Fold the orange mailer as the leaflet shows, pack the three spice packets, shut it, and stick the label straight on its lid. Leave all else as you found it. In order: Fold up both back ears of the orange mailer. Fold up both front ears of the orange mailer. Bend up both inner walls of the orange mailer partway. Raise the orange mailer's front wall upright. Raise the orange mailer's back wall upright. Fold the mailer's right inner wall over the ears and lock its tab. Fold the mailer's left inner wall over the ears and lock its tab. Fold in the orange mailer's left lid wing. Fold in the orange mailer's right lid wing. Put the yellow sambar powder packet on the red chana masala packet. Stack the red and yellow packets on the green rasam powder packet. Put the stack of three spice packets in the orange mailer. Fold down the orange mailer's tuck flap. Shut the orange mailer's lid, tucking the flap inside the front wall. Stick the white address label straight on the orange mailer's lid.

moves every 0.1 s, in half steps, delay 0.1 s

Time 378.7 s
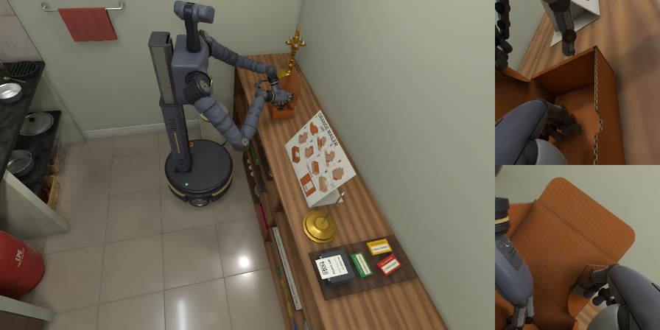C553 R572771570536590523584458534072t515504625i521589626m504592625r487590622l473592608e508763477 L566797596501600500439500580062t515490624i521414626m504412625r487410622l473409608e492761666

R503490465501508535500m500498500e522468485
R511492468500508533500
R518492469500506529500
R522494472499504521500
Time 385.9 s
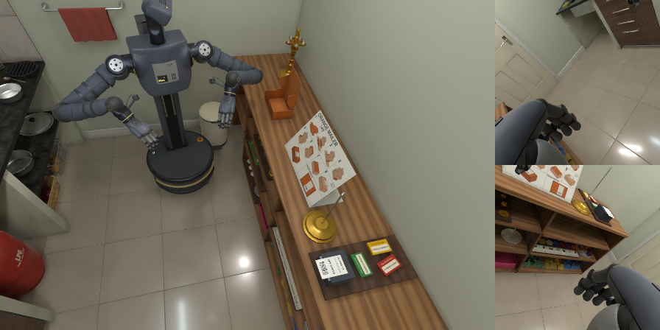C553 R396750463510599495588489454070t515504625i521589626m504590625r487590622l473592608e296733489 L483750503498599490523510597069t515495624i521411626m504410625r487410622l473409608e527740592

R503500501
hold
L500500500
hold
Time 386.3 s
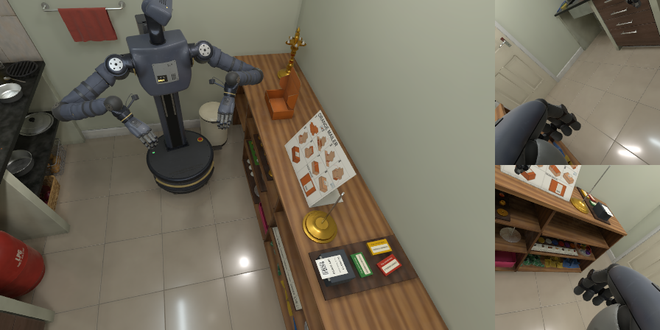C553 R396751463510599495588489454070t515504625i521589626m504590625r487590622l473592608e296734488 L483751502498599490524510597069t515495624i521411626m504410625r487410622l473409608e527740592

hold
hold
B500500500
B501500500
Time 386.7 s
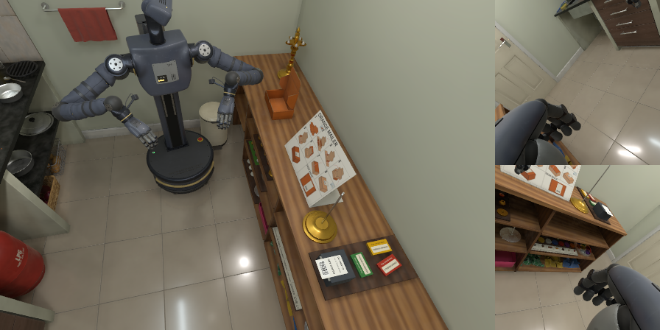C553 R396751463510599495588489454070t515504625i521589626m504590625r487590622l473592608e296734489 L483751502498599490524510597069t515495624i521411626m504410625r487410622l473409608e527740592

B504500499
B508500498
B512500496
B517500494
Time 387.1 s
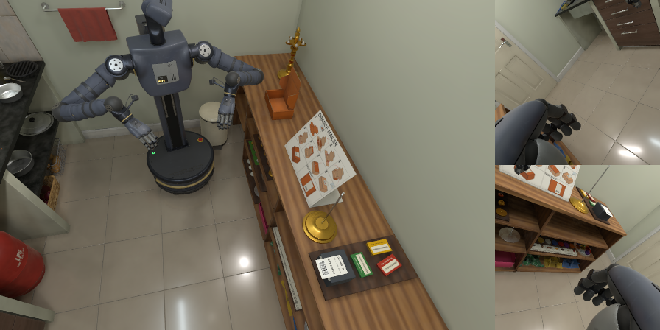C553 R398750460510599495588489454070t515504625i521589626m504590625r487590622l473592608e297734486 L484750499498599490524510597069t515495624i521411626m504410625r487410622l473409608e529740589

B521500492
B525500491
B528499490
B532499488
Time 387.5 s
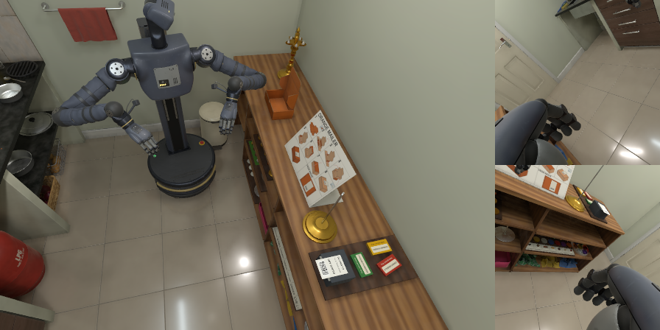C553 R400750451510599495587489453070t515504625i521589626m504590625r487590622l473592608e300734477 L487750489498599490525510596069t515495624i521411626m504410625r487410622l473409608e533740578

B536499488
B540499489
B543499488
B546499488
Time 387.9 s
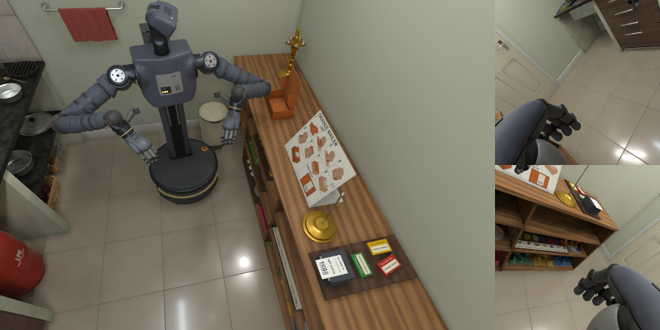C553 R403750435509599495586489450070t515504625i521589626m504590625r487590622l473592608e304734465 L491750471497599490528510596069t515495624i521411626m504410625r487410622l473409608e539740559

B550499488
B553499487
B556498487
B558498487
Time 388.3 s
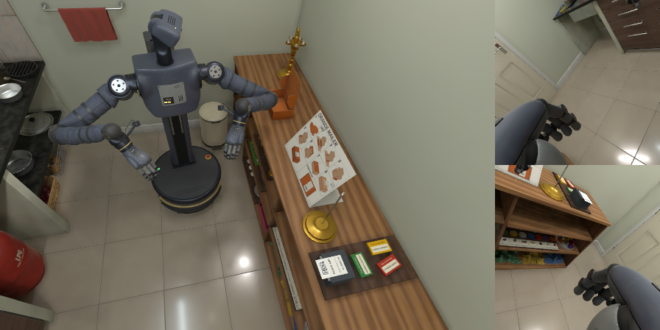C553 R407750414509599494584489447070t515504625i521589626m504590625r487590622l473592608e309734448 L496750447497599490531510594069t515495624i521411626m504410625r487410622l473409608e548740532

B561498488
B563499489
B566499488
B568498487
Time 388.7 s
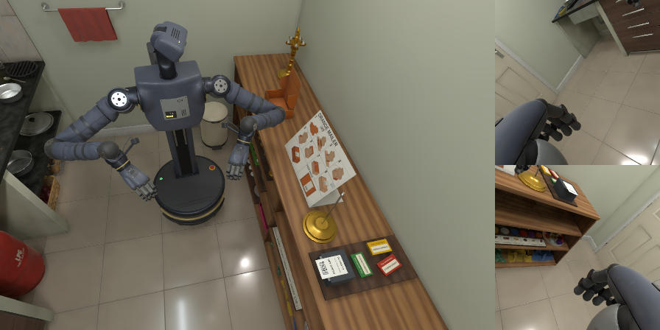C553 R411750389509599494582489444070t515504625i521589626m504590625r487590622l473592608e314734426 L501750418497599490535510593069t515495624i521411626m504410625r487410622l473409608e556740501

B570498485
B571499487
B572499488
B574498485
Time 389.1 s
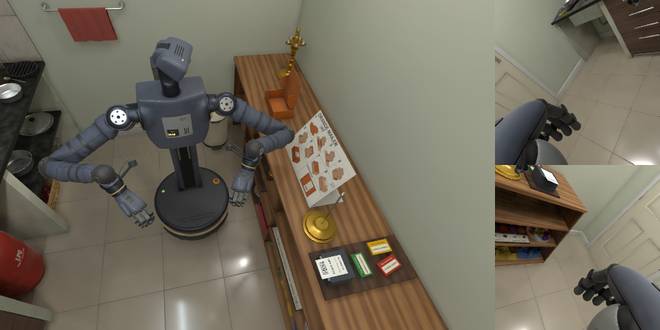C553 R414750360509599494579489440070t515504625i521589626m504590625r487590622l473592608e319734401 L506750385496599490539510591069t515495624i521411626m504410625r487410622l473409608e564740466

B575498484
B575499486
B576499487
B576499484
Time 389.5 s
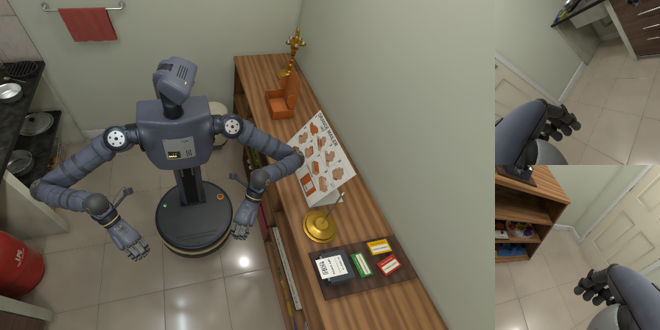C553 R415751329508599493576489436070t515504625i521589626m504590625r487590622l473592608e323734375 L508751349496599491543510589069t515495624i521411626m504410625r487410622l473409608e571740428

B576498483
B576498484
B576499486
B575499487
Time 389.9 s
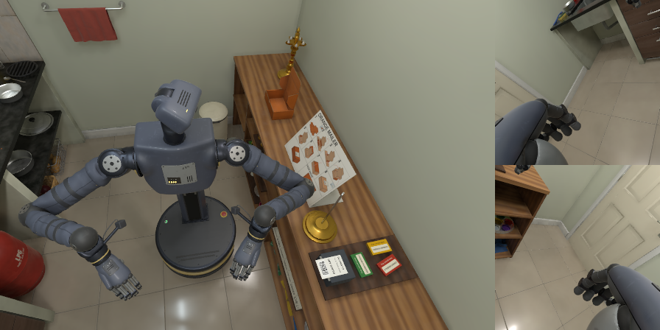C553 R416751298508599493573489433070t515504625i521589626m504590625r487590622l473592608e325734348 L509750314495599491548510587069t515495624i521411626m504410625r487410622l473409608e576740389

B575499485
B574499484
B572499485
B570499485
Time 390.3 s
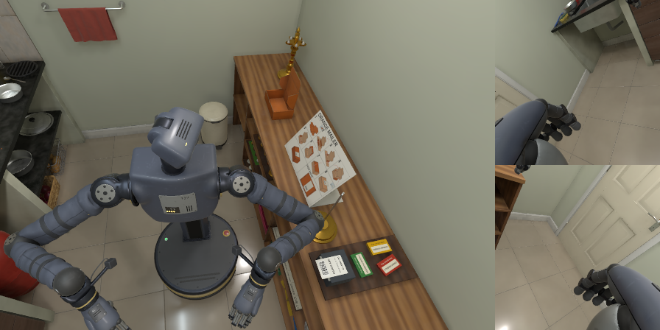C553 R415751267508599493570489429070t515504625i521589626m504590625r487590622l473592608e327734322 L509751279495599491552510585069t515495624i521411626m504410625r487410622l473409608e579740351

B569499486
B567499486
B565499486
B563499487
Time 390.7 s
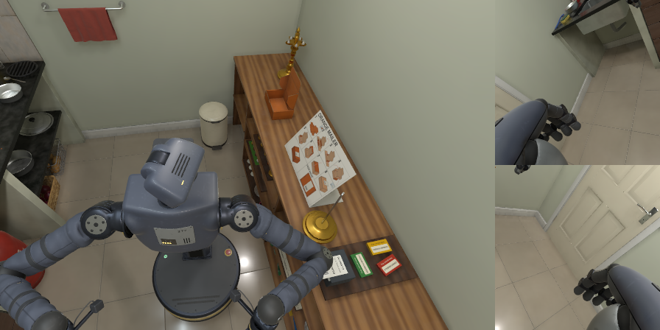C553 R413751240507599492567489426070t515504625i521589626m504590625r487590622l473592608e327734298 L507751247494599491556510583069t515495624i521411626m504410625r487410622l473409608e580740316

B560499488
B557499488
B555499489
B552499490
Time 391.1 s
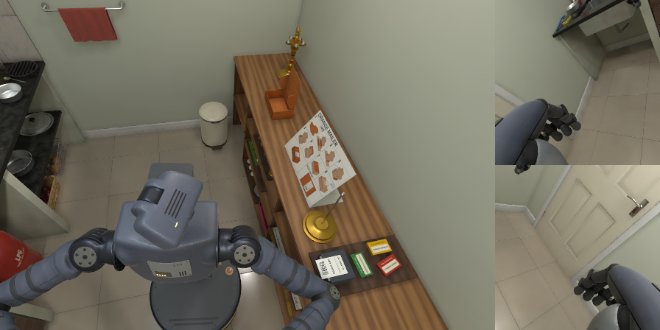C553 R409751217507599492564489424070t515504625i521589626m504590625r487590622l473592608e326734278 L505751220494599492559510580069t515495624i521411626m504410625r487410622l473409608e580740286

B549499491
B545499492
B542499492
B538499493
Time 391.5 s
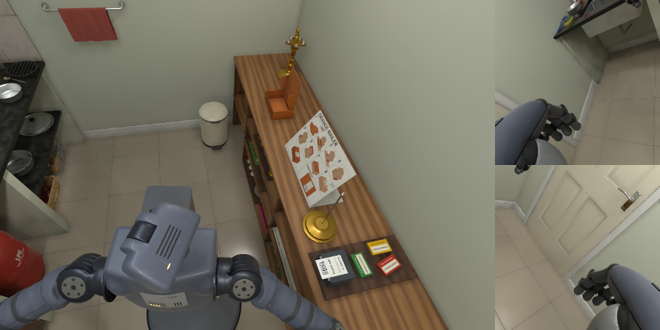C553 R406751196507599492561489422070t515504625i521589626m504590625r487590622l473592608e325734262 L501751196494599492561510578069t515495624i521411626m504410625r487410622l473409608e579740262

B535499494
B531500496
B527500497
B523500497
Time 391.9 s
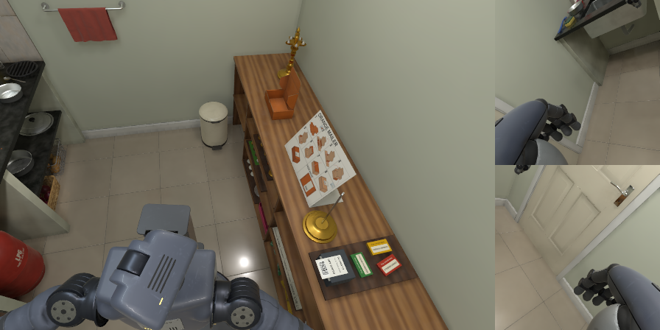C553 R404751185507599492560489421070t515504625i521589626m504590625r487590622l473592608e324734251 L499751184494599492562510577069t515495624i521411626m504410625r487410622l473409608e578740246

B519500497
B515500497
B511500497
B507500497
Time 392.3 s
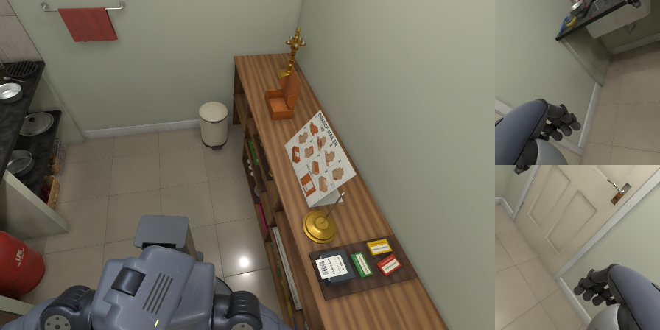C553 R403751178507599492560489420070t515504625i521589626m504590625r487590622l473592608e324734245 L498751176494599492563510577069t515495624i521411626m504410625r487410622l473409608e577740238

hold
hold
hold
B500500501
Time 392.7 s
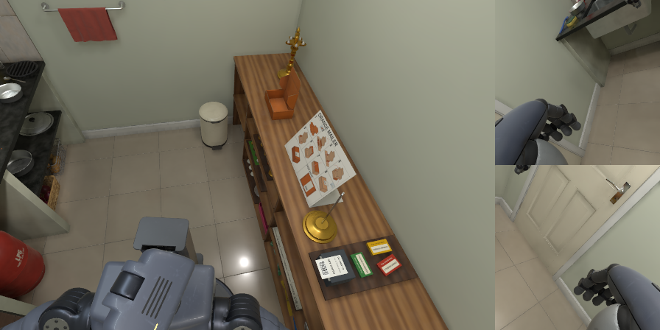C553 R403750178507599492559489420070t515504625i521589626m504590625r487590622l473592608e324734244 L498750176494599492563510577069t515495624i521411626m504410625r487410622l473409608e577740237

B501500506
B502500512
B504500519
B505500525
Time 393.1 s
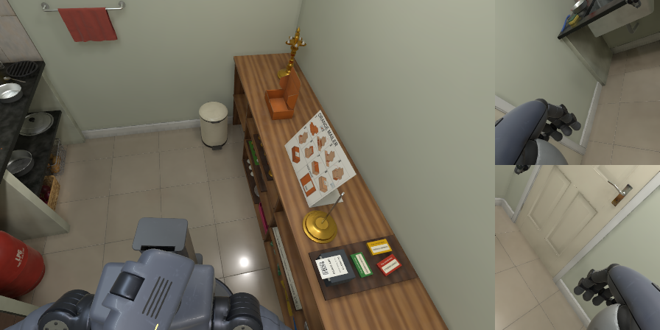C553 R407750176507599492562489422070t515504625i521589626m504590625r487590622l473592608e325734239 L502750177494599492561510579069t515495624i521411626m504410625r487410622l473409608e579740240

R502500499 L502500499 B506500532
B506500538
B507500544
L501500502 B509500549
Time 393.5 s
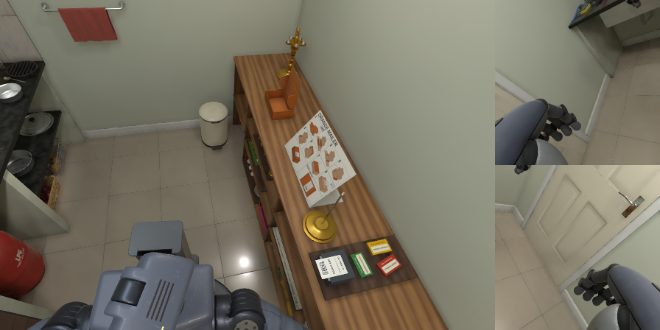C553 R420751168508599493570489429070t515504625i521589626m504590625r487590622l473592608e332734223 L514750180495599491552510585069t515495624i521411626m504410625r487410622l473409608e584740252

R502500499 B510500554
L502500499 B510501560
B511501565
B512501568
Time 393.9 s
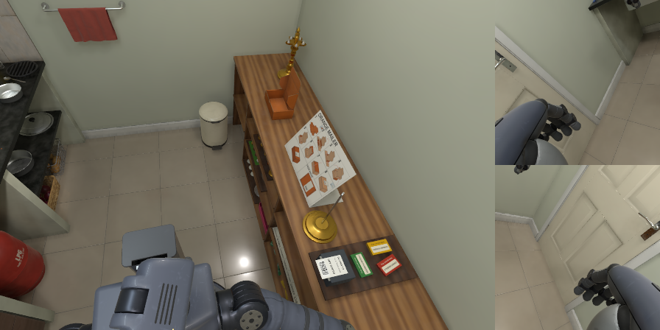C553 R445751159509599494583489445070t515504625i521589626m504590625r487590622l473592608e346734198 L536750189497599490534510593069t515495624i521411626m504410625r487410622l473409608e589740271

L501500502 B513501572
B514501576
B514501579
R503500501 B514501582
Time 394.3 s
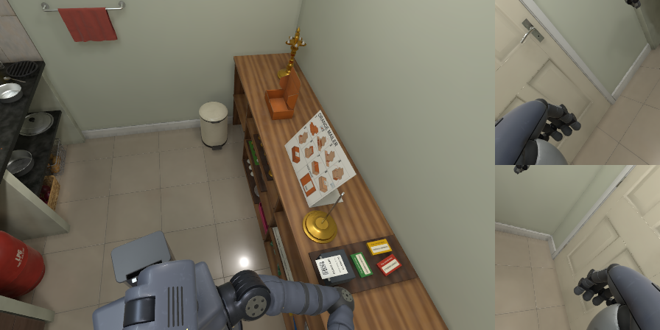C553 R476751155510599497593489465070t515504625i521589626m504590625r487590622l473592608e370734171 L557751205499599490512510599069t515495624i521411626m504410625r487410622l473409608e591740296

L501500502 B515501584
B515501585
B515501587
B515501588
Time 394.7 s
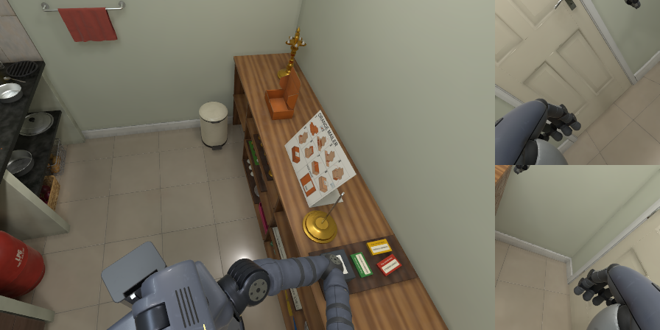C553 R506751158511599499598489486070t515504625i521589626m504590625r487590622l473592608e403734148 L574751224501599490490510599069t515495624i521411626m504410625r487410622l473409608e586740324

B516501587
B516501587
B515501586
B514501585
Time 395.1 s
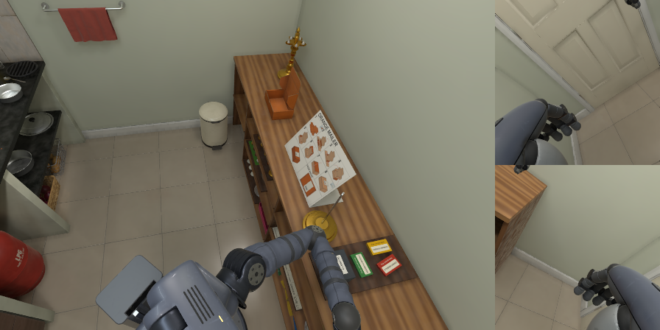C553 R539751169510599502599489512070t515504625i521589626m504590625r487590622l473592608e442734133 L588751250504599490465510593069t515495624i521411626m504410625r487410622l473409608e574740350

B514501582
R498498501 B514501580
B514501577
B513501573
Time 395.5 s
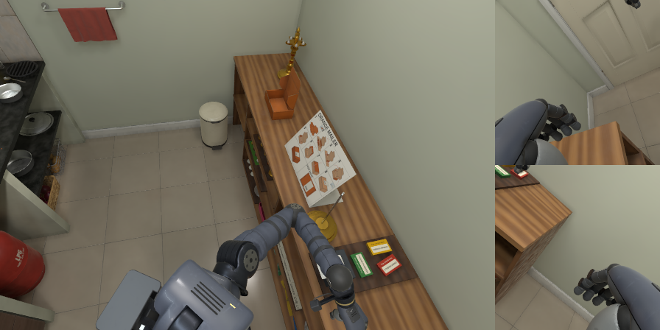C553 R566751187510599504593489535070t515504625i521589626m504590625r487590622l473592608e480734129 L594751278506599492444510582069t515495624i521411626m504410625r487410622l473409608e557740371

B513501569
B512501565
B511501560
B509501554
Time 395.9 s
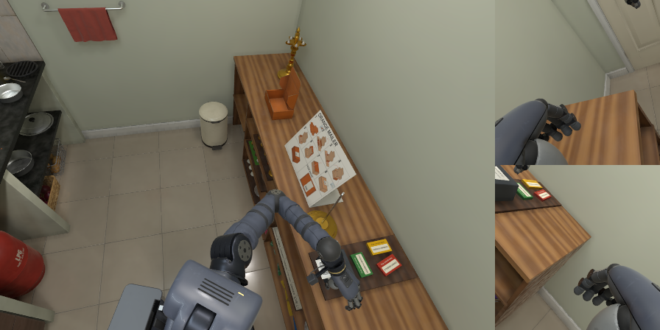C553 R585751206509599506585489552070t515504625i521589626m504590625r487590622l473592608e512734132 L594751301507599493429510570069t515495624i521411626m504410625r487410622l473409608e540740384

B509501548
R497500499 B508501543
R499500498 L501500497 B507501537
B505501531
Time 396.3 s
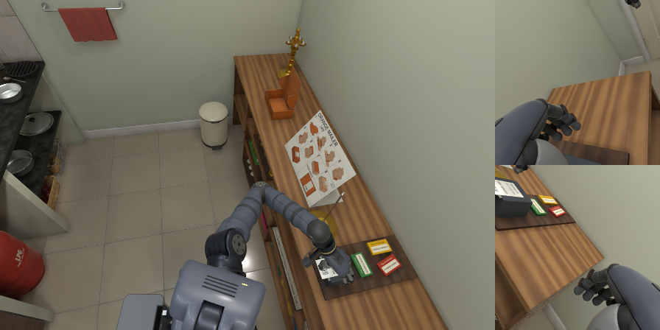C553 R595751221508599507577489563070t515504625i521589626m504590625r487590622l473592608e533734138 L592751316508599494420510560069t515495624i521411626m504410625r487410622l473409608e527740392

B504501525
B503501519
B503501512
R498500496 L501500497 B501501506
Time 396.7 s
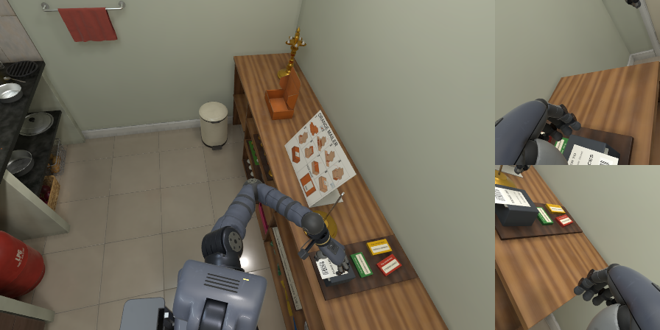C553 R599750228508599507573489568070t515504625i521589626m504590625r487590622l473592608e542734142 L590751323509599494417510555069t515495624i521411626m504410625r487410622l473409608e521740394

L501500497
hold
hold
R501500502
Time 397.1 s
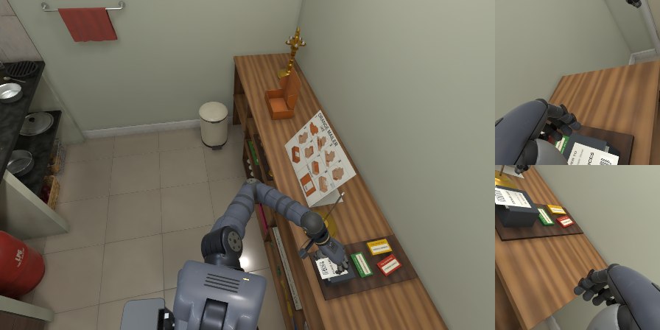C553 R598750228508599508573489568070t515504625i521589626m504590625r487590622l473592608e542734142 L590750323509599495417510554069t515495624i521411626m504410625r487410622l473409608e520741394

hold
hold
hold
B500500501
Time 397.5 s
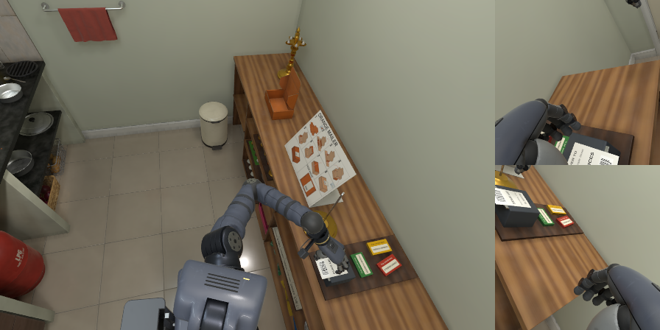C553 R599750228508599508573489568070t515504625i521589626m504590625r487590622l473592608e542734142 L590751323509599495417510554069t515495624i521411626m504410625r487410622l473409608e520741394

B501500506
B502500515
B503500526
L499500503 B504500535
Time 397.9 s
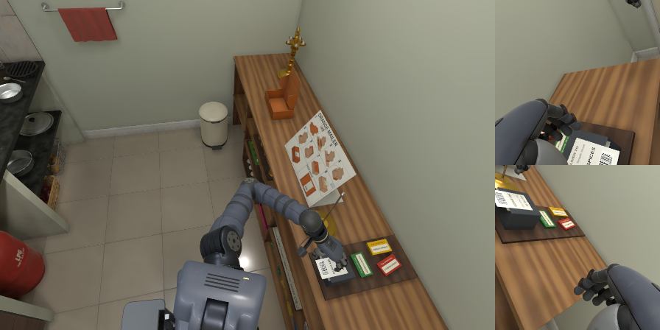C553 R601751233507599508570489571070t515504625i521589626m504590625r487590622l473592608e548734144 L588751327509599495414510551069t515495624i521411626m504410625r487410622l473409608e516741396

R499500503 B506500543
B507500551
R501500502 B507500558
R501500502 B508500564
